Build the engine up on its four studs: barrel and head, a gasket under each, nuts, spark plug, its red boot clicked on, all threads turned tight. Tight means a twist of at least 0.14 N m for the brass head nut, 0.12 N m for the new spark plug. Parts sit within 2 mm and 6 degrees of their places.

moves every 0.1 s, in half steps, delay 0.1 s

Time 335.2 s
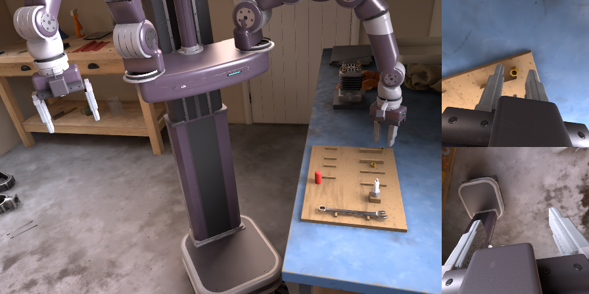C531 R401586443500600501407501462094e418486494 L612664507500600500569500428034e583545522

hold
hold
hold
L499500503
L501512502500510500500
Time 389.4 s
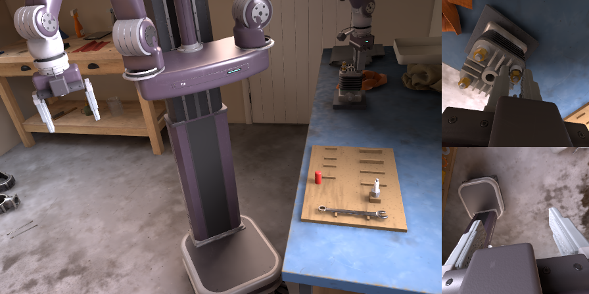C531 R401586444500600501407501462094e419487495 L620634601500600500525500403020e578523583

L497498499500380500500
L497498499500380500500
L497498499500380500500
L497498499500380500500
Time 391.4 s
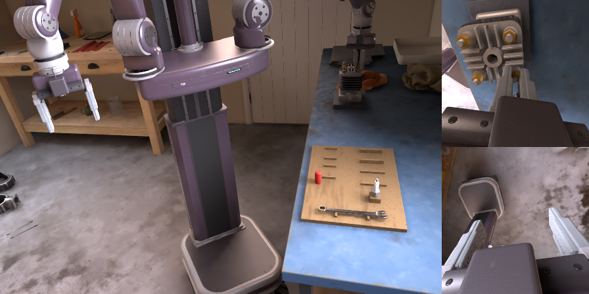C531 R401586444500600501407501462094e419487495 L620634601500600500577500437012e578524583

L498498501500618500500
L498498501500618500500
L498498501500620500500
L498498501500620500500
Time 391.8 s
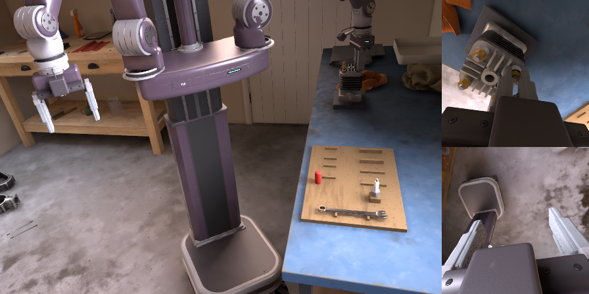C531 R401586444500600501407501462094e419487495 L620634601500600500502500400012e578524583

L498498501500620500500
L498498501500620500500
L498498501500620500500
L499498503499620498500
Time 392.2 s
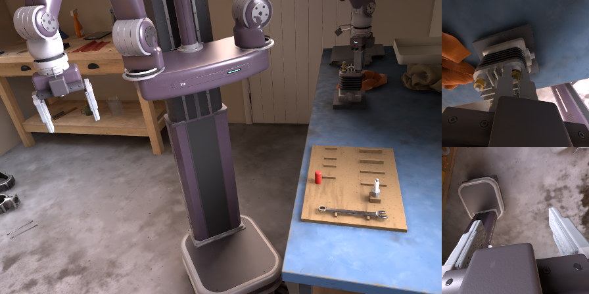C531 R401586444500600501407501462094e419487495 L620634601500600500424500435012e578524583

L499498503499620498500
L499498503500620500500
L499498503502620499500
L499498503502620499500
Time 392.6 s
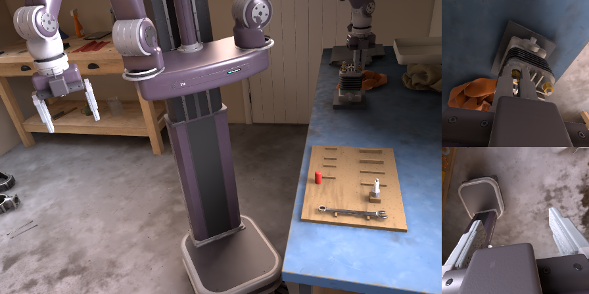C531 R401586443500600501407501462094e419487495 L620634601500600499401500516012e578524583

L499498503501612497500
L501498502499570498500
L501498502500526500500
hold
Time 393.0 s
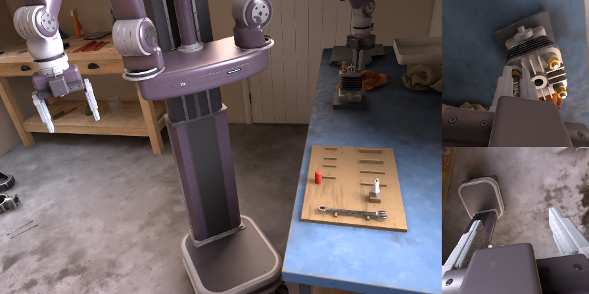C531 R401586444500600501407501462094e419487495 L619634601500600500437500578012e578524583

hold
L501498502502452499510
L501498502502402499508
L499498503500380500500
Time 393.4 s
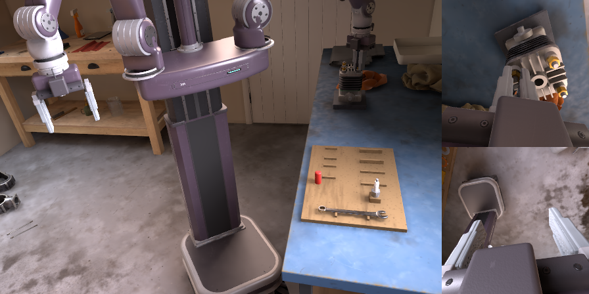C531 R401586444500600501407501462094e419487495 L620634601500600500430500572017e578524583

L497500499500380500500
L497498499500380500500
L497498499500380500500
L497498499500380500500
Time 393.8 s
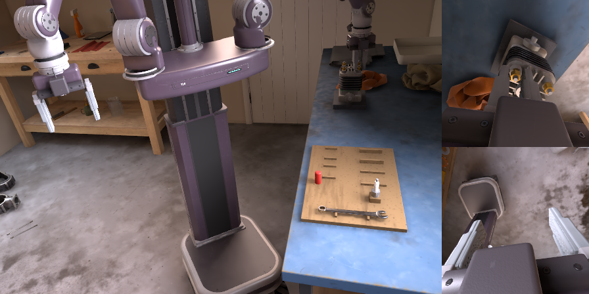C531 R401586444500600501407501462094e419487495 L620634601500600500400500492020e578524583

L497498499500380500500
L499498498500380500500
L500498500500380500500
L498498501500382500500
